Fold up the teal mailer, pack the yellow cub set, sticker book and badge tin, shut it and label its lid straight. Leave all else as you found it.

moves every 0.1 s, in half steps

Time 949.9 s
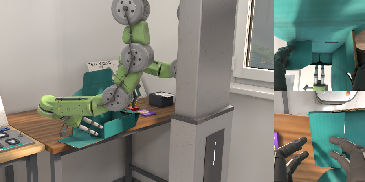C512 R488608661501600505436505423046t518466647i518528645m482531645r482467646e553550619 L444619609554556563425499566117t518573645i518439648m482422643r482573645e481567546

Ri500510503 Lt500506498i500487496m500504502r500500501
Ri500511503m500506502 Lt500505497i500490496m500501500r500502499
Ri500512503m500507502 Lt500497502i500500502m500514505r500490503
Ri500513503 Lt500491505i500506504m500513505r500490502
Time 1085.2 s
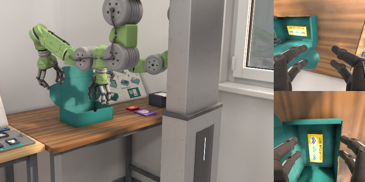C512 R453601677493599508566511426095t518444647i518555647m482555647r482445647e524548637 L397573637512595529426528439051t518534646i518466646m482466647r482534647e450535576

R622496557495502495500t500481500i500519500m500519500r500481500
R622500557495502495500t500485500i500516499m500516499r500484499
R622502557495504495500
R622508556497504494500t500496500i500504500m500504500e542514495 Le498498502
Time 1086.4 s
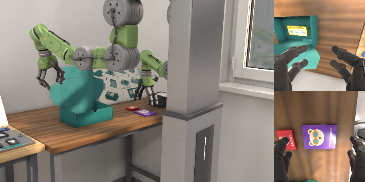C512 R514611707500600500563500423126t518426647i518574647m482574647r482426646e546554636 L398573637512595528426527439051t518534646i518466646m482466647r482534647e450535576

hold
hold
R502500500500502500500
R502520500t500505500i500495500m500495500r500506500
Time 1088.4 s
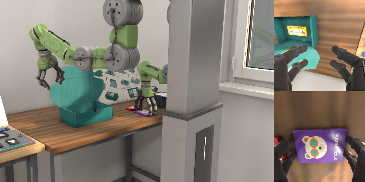C512 R515627707500600500563500422105t518440647i518562646m482562646r482441646e546559636 L398573637512595529426527439051t518534646i518466646m482466647r482534647e450535576

Rm500477502r500522501
Rt500511501m500478502
Rm500479502
hold
R502498498
R502486498
R495466495500502500500
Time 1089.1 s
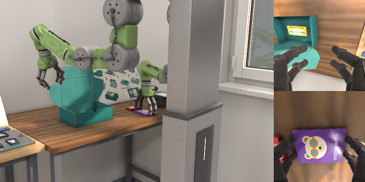C512 R514625706500600500562500422105t518440647i518561646m482562646r482441646e546559636 L397573637512595528426527439051t518534646i518466646m482466647r482534647e450535576

R484442491500510500500
R464432480500522500500
R437436468500536500500
R420442461500546500500
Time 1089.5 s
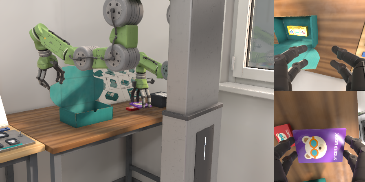C512 R505612702500600501546501411105t518440647i518561646m482562646r482441646e545554635 L398573637512595528426527439051t518534646i518466646m482466647r482534647e450535576

R415444458500550500500
R413448457498550500500
R413454457498552502500
R413462459498552502500
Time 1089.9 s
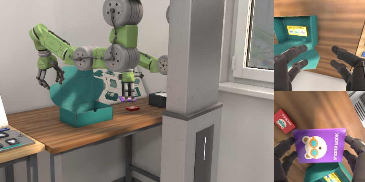C512 R489603694501600501515501401105t518440647i518561646m482562646r482441646e540548636 L397573637512595528426527439051t518534646i518466646m482466647r482534647e450535576

R413474457498552502500
R413484457498550500500
R413492457500552500500
R413496459500552502500
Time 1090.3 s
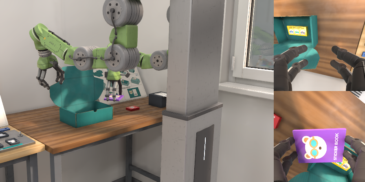C512 R470599685501600501478501403105t518440647i518561646m482562646r482441646e531543639 L398573637512595528426527439051t518534646i518466646m482466647r482534647e450535576

R415498458500552502500
R415498458498550502500
R413498457498550502500
R415510458500548502500
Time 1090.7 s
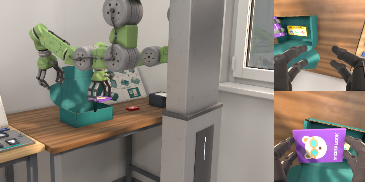C512 R451599676501600500444501417105t518440647i518561646m482562646r482441646e520538641 L397573637512595528426527439051t518534646i518466646m482466647r482534647e451535576

R418530462500544502500
R432556470500532502500
R452580480500516502500
R472582491
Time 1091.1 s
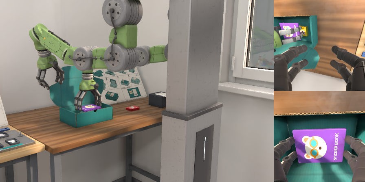C512 R436613669502600500426501433105t518440647i518561646m482562646r482441646e507538641 L397573637512595529426527439051t518534646i518466646m482466647r482534647e451535576

R487564498
R496538503501500504500
L504498499
hold
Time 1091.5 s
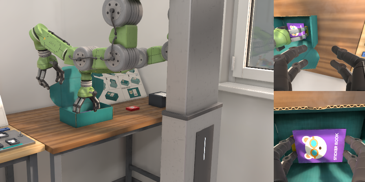C512 R434620669500600500426501433105t518440647i518561646m482562646r482441646e505541642 L397573637512595529426527439051t518534646i518466646m482466647r482534647e451535576

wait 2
Rt500505501i500490502m500489502r500511502
Rt500499500i500500501m500500501r500500501
R502494500i500501500m500501500r500499500
R502492500t500499500i500502500m500502500r500499500
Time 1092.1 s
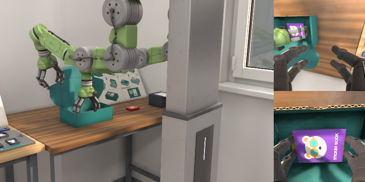C512 R434619669500600500426500433108t518439647i518563647m482563647r482439647e505541642 L397573637512595528426528439051t518534646i518466646m482466647r482534647e451535576

Rt500498500i500502500m500502500r500498500
Rt500497500i500502500m500502500r500498500
Rt500492500i500507500m500507500r500491500
Rt500491500i500507500m500507500r500490500
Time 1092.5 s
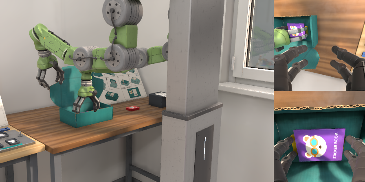C512 R434619669500600501426500433113t518436647i518565647m482565647r482437647e505541642 L397573637512595529426528439051t518534646i518466646m482466647r482534647e451535576

R504498499i500506500
Rr500497500
hold
R502494500t500506500i500497500m500497500r500503500
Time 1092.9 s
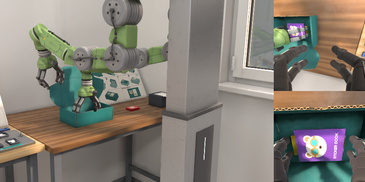C512 R434619669500600500426500433126t518428647i518572647m482572646r482428646e505541642 L397573637512595529426528439051t518534646i518466646m482466647r482534647e451535576

R502474500t500512500i500491500m500491500r500509500
R506448501t500512500i500488500m500488500r500512500
R527424505500496500500t500508500i500488500m500488500r500512500
R554416517500490500500t500505500i500489500m500488500r500512500
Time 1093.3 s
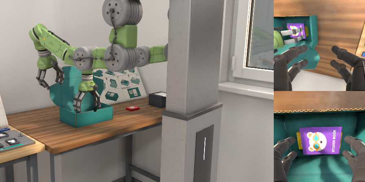C512 R436609670500600501426500433104t518441647i518561647m482560647r482439647e508538641 L397573637512595529426528439051t518534646i518466646m482466647r482534647e451535576

R574440538500472498500t500504500i500488500m500488500r500512500
R585474556502452498500t500504499i500488500m500488500r500512500
R587496566502442498500t500506499i500489500m500490500r500510500
R585500568502440498500t500507500i500495500m500495500r500505500
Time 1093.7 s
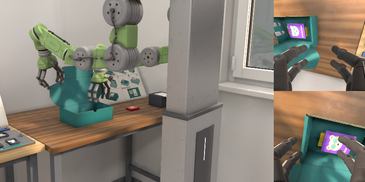C512 R450601679499600501445501417087t518445647i518549647m482548647r482452647e520539642 L398573637512595529426528439051t518534646i518466646m482466647r482534647e450535576

R583500566502440498500t500509500i500496500m500496500r500504500
R585500564504440497500t500500501r500502500
R583502564504440499500t500501500i500491499m500491499r500509499
R581504567504440499500i500499500m500499500r500501500
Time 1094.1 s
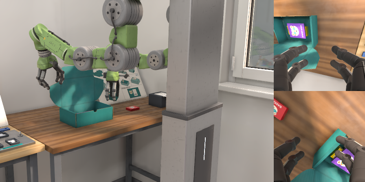C512 R467602693499600502485502401076t518451647i518544647m482544647r482456647e529543643 L397573637512595528426528439051t518534646i518466646m482466647r482534647e450535576

R578512571504440499500t500505499m500501500
R573518576504440499500t500505499
R569524581504440497500t500504500
R567526581504440497500
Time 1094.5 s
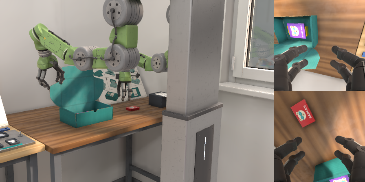C512 R485605711498600503534504406071t518456646i518543647m482543646r482457647e533547648 L398573637512595529426527439051t518534646i518466646m482466647r482534647e450535576

R568528583504440499500
R562526576504446499500
R539516548504466499500
R515504516502486500500
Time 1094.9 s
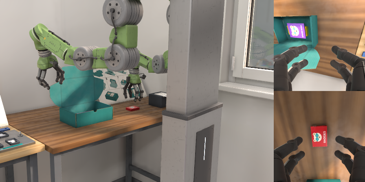C512 R496611726497600504565505424070t518457647i518543647m482543646r482457647e535550655 L398573637512595528426527439051t518534646i518466646m482466647r482534647e451535576

R502498500
hold
R499504496t500503500i500497500m500497500r500503500
R497532496t500505500i500495500m500495500r500505500
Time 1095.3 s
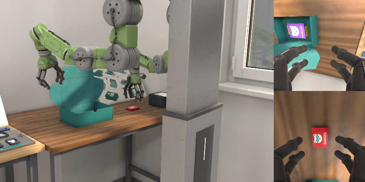C512 R497611726497600504566505425069t518457647i518543647m482543646r482457647e535550656 L398573637512595529426527439051t518534646i518466646m482466647r482534647e451535576

R495562497500498500500t500505500
R496570499t500505500i500495500m500495500r500505500
R500558498t500505500i500495500m500495500r500505500
R500532498t500505500i500495500m500495500r500505500
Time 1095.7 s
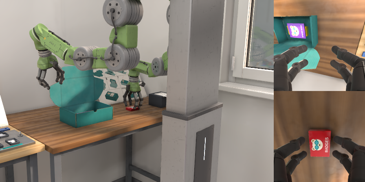C512 R496624726497600503567504426057t518463647i518537647m482537646r482463647e534553656 L398573637512595528426527439051t518534646i518466646m482466647r482534647e451535576

Rt500505500i500495500m500495500r500505500
Rt500505500i500495500m500495500r500505500
R502498498t500505500i500495500m500495500r500505500
Rt500505500i500495500m500495500r500505500
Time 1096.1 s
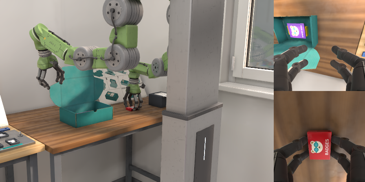C512 R496626726497600504567505426047t518469647i518532647m482532647r482468647e534554656 L398573637512595529426527439051t518534646i518466646m482466647r482534647e451535576

Rt500502499i500496499m500497499r500503499
Rt500507498i500490498m500490498r500510498
Rt500511497i500483496m500484496r500516496
Rt500513497i500482496m500483496r500518496
Rt500512497i500482495m500483496
hold
Rr500516496
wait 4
R501496496
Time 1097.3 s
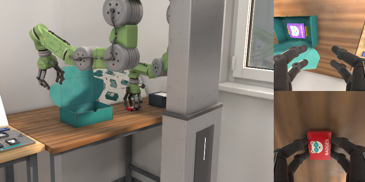C512 R496626726497600504567505426045t518470646i518531647m482531646r482470646e534554656 L398573637512595528426527439051t518534646i518466646m482466647r482534647e451535576

hold
hold
hold
R497470496e500498498 L503466526506500491500t500495500i500505500m500505500r500495500
R492440489e499494492 L506432554511502482500i500510500e459450534
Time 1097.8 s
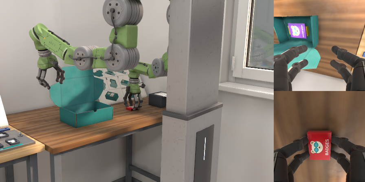C512 R496623726497600504567505426045t518470646i518531647m482531646r482470646e534554655 L398571639514594530426530439050t518533647i518467646m482467647r482533647e449533577

R471426464 L506414566514504477500t500495500i500505500m500505500r500495500
R452428433 L505418564514504475500t500495500i500505500m500505500r500495500
R436430416 L506418566514502475500t500495500i500503500m500505500r500495500
R431434409 L511424571515502479500t500499500i500502500m500502500r500498500
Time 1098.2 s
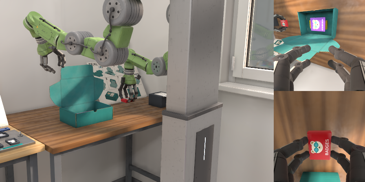C512 R487608715497600505567506426045t518470646i518531646m482531646r482470646e534551649 L399553654531587538432548445036t518526647i518474646m482473647r482527647e440518585

R424444406 L523450581510502486500t500496499i500508498m500508498r500493498
R416454407 L532476586507500493500t500499500i500501500m500502500r500498500
R411472410 L524494557t500496499i500505499m500506499r500494499
R405486413 L510498521t500500501i500498501m500499501r500501501
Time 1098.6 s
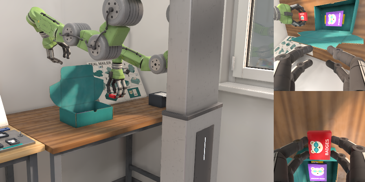C512 R469599696497600505567506426045t518470646i518531646m482531646r482470646e530547643 L404546670538583542435556448029t518523646i518478646m482477646r482523646e437512594

R399494412 L502500500i500498501
R397496413
R399504414
R402516420 Lm500499500
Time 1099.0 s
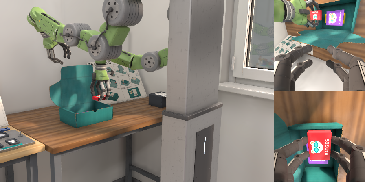C512 R451598680497600504567505426045t518470646i518531646m482531646r482470646e519544641 L404547670537583542435556448031t518524647i518477647m482477647r482524647e437512594

R418550439
R438584462
R465584484
R484560499
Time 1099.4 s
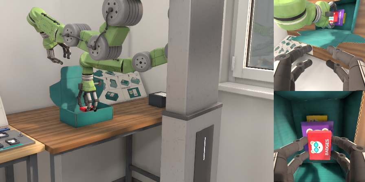C512 R435611669498600504567504426045t518470646i518531646m482531646r482470646e508545640 L404547670537583542435556448031t518524647i518476647m482476647r482524647e437513594

R496530503
hold
hold
hold
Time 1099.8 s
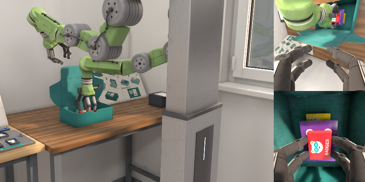C512 R433617669497600504567505426045t518470646i518531646m482531646r482470646e508546640 L404547670537583542435556448031t518524647i518476647m482476647r482524647e437513593

hold
hold
hold
R502500500
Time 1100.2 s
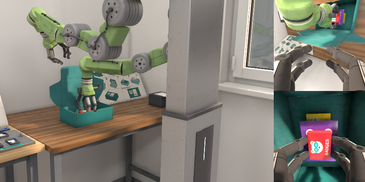C512 R433617669497600504567505426045t518470646i518531646m482531646r482470646e508546640 L404547670537583542435556448031t518524647i518476647m482476647r482524647e437512594

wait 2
R502498500
hold
Rt500506499i500491498m500491498r500509498
R502496500t500501500i500499500m500499500r500501500
R502494500t500499500i500501500m500501500r500499500
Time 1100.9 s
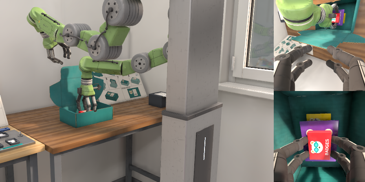C512 R433617669497600504567505426046t518470647i518532647m482531646r482469647e508546640 L404547670537583542435556448031t518524647i518476647m482476647r482524647e437512594

R504492499t500498500i500501500m500502500r500498500
R506476497t500498500i500502500m500502500r500498500
R507446495t500497500i500502500m500502500r500497500
R523428502496500503500t500495500i500505500m500505500r500495500 L511500504
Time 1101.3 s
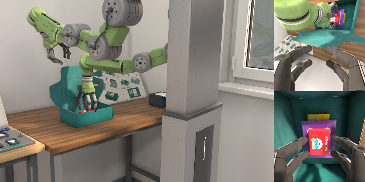C512 R434611669496600504567505426050t518467647i518534647m482534646r482467647e509545640 L404547670537583542435556448031t518524647i518476647m482476647r482524647e437512594

R552430519489498508500t500495500m500504500 L527506515500498498500
R581452544482498511500 L530520519
R597484568480498514500 L521536513498500498500
R599510578480498514500 L509554503
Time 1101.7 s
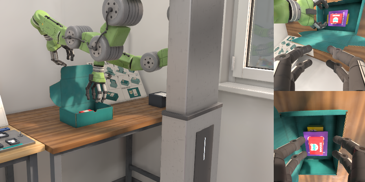C512 R445601675490599495567503426059t518462647i518538647m482537646r482463647e522546642 L407550673538582542436556447031t518524647i518476647m482476647r482524647e439515595

R591522575482498511500 L502564500498500498500
R567532557487500508500 L499562496500498502500
R535546526494500503500 L501550496505500505500
R511542504 L503532493515500514500
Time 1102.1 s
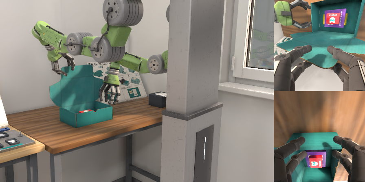C512 R461608689482597484567500426059t518462647i518538647m482537646r482463647e529549645 L408564674537583542436556447031t518524647i518476647m482476647r482524647e440523594

R502522498 L505512491529500525500
R505520495r500497501e496504501 L511504484541500535500e562598436
Re500512498 L522504476546500541500e539562458
Rm500499502 L530506472549500544500
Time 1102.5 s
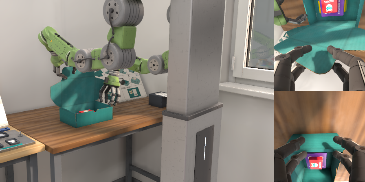C512 R461609689481597484567501426059t518462647i518538647m482538645r482463646e529550646 L409565671522577560425552459031t518524647i518476647m482476647r482524647e452539581

Rr500498501 L530506472553498547500
L526512475553500545500
Rm500499502r500497501 L519514482550500544500
Rr500497502 L514516489549500544500t499501500
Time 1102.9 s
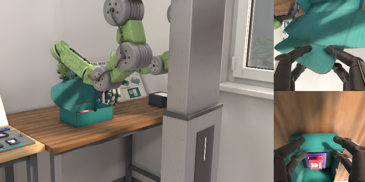C512 R461608689481597483568501426059t518462647i518538647m482538646r482463646e528550646 L414566666497551586409534477031t519523647i518476647m482476647r482524647e472555563

Rm500499503 L511518492548502542500
Rr500496502 L507516495536502532500
L502510500519500517500t499501500
Rm500500502
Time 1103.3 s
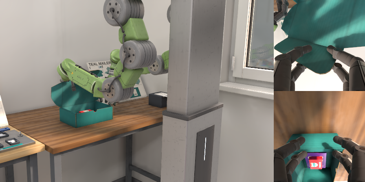C512 R461608689481597483568500426059t518462647i518538647m482537647r482463647e528550646 L416568664488527596403518483031t519523647i518476647m482476647r482524647e481562555

L499502504t499502500
Rr500495501
Lm500499500
hold
L497502505t498502500
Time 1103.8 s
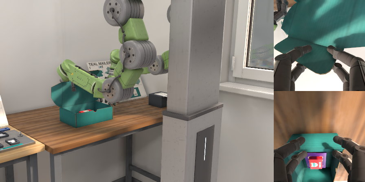C512 R461608689481597483568500426059t518462647i518538647m482538647r482463647e528550647 L416568664488526596403519483031t519524646i518476647m482476647r482524647e481562555

Rr500494500 L497504505
hold
hold
Rt500502500i500498500m500498501r500500501 L494492511479502485500
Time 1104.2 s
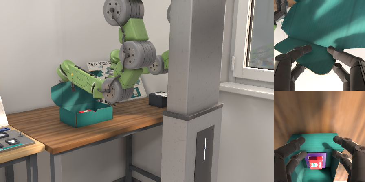C512 R461608689482597483568500426059t518462647i518538647m482537647r482462646e528550647 L416568665489527596403520483032t518524646i518476647m482476647r482524647e480562555

R503518495t500508500i500492500m500492500r500508500 L487482517457502465500
R501502496t500512500i500488500m500488500r500512500 L481472520443500451500t500501501
R504482497t500512500i500488500m500488500 L483464519438500446500
R508456499502500500500t500505500i500495500m500494500r500511500 L490446510438500446500
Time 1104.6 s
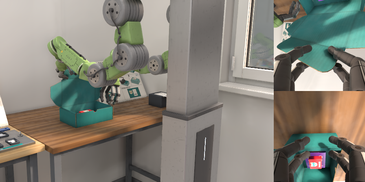C512 R462607689482597483567500426039t518473647i518528647m482529647r482470647e529549646 L413565668504560580413542473033t517526647i518476647m482476647r482524647e465550569

R518436499500500502500t500503500i500496500m500495500r500505500 L497432494443502455500t501499500
R526432497498502502500t500503499i500496499m500495499r500504499 L489432472462516480500
R526432499498502502500t500508498i500489497m500488497r500509497 L474448458483534505500
R524432500496500503500t500501500i500499500m500499500r500501500 L463476462493548519500t500499500
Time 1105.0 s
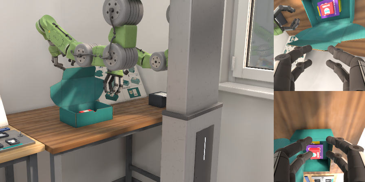C512 R466592689480597483567501426024t518479646i518520645m482520645r482479645e531545645 L409552663524578558415545474033t518525647i518476647m482476647r482524647e451532580

R521434502496500503500t500498501 L461500476496558525500
R510438510t500496501 L461512487497562529500
R500440520498500502500 L461514489497562531500
R485448531496500503500 L461512489499560529500
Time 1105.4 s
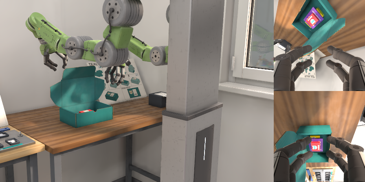C512 R467579692478596482567501425031t518476647i518523647m482523647r482476646e531538646 L400554659530585544405526515032t518524647i518476647m482476647r482524647e441525585

R474456537496502503500 L463510486499560529500
R467462540498502502500 L465510484499560531500
R463466541 L465512486497560531500
R457474542498500502500 L467518488497560531500
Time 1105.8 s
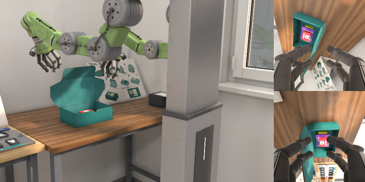C512 R460571701477595480566500425031t518476647i518524647m482524647r482476646e524531655 L392557656528592529417507555032t518524647i518476647m482476647r482524647e434521591

R452482539 L475528494499558529500
R447494536 L499558508499538518500
R448502530 L522576520500518510500
R466502516 L523558516
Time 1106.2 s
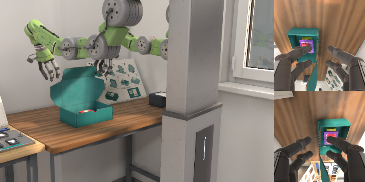C512 R449571709477595479566499425031t518476647i518524647m482524647r482476646e515526665 L392570659523595522433499574032t518524647i518476647m482476647r482524647e434527594

hold
hold
hold
hold
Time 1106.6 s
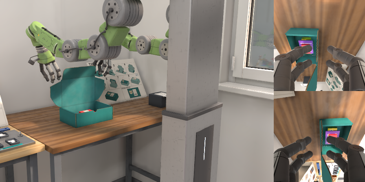C512 R448570709476595479566500425031t518476647i518524647m482524647r482476646e514526665 L393571659523595523432499574032t518524647i518476647m482476647r482524647e435529594

hold
R500502498 L502498498
L503498495
hold
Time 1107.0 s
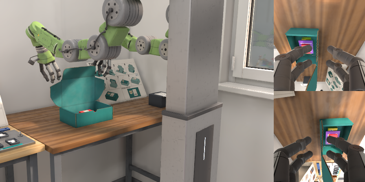C512 R448571709476595479566500425031t518476647i518524647m482524647r482476646e514527665 L393571659523595523432499573032t518524647i518476647m482476647r482524647e435529594

L503496495
hold
hold
R503516493506498497500t500504500i500496500m500496500r500504500 L509514496497500505500t500495500i500504500m500504500r500496500
